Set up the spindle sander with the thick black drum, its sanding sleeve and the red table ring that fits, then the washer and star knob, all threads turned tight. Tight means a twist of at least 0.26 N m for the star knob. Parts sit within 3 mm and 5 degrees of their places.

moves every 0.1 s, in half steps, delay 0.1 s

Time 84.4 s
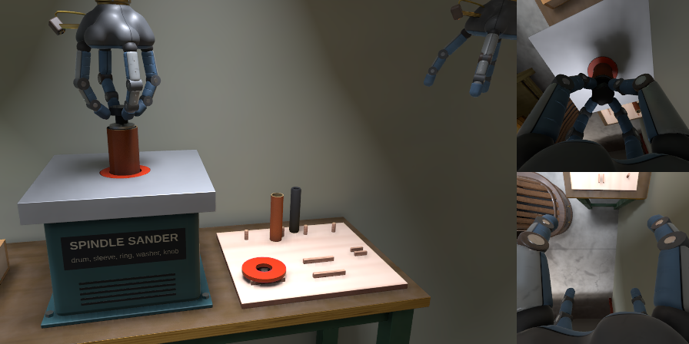C517 R622523493489599500550505586195t500390679i609500679m500609679r391500679e725466450 L437532449500600500444500583036t500528678i530500679m500472678r471500678e447452345

L503496499500532500500t500499500i499500500m500500501r501500500
Lt500501500i501500500m500499500r499500500
L503496497500496500500t500502500i501500500m500499500r499500500
L503496497500476500500t500502499i502500499m500498499r498500499
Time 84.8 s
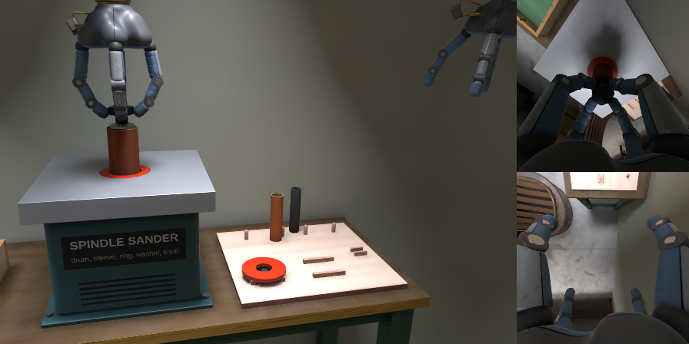C517 R622523493489599500550505586195t500390679i609500679m500609679r391500679e725466450 L437532449500600500474500596039t500529679i531500680m500470679r469500679e447451345

L503496499500440500500t500502499i502500499m500497499r498500499
L501498498500414500500t500506500i506499500m500493500r493500500e501504509
L503498497500408500500i505499500r495500501
L503496497500408500500
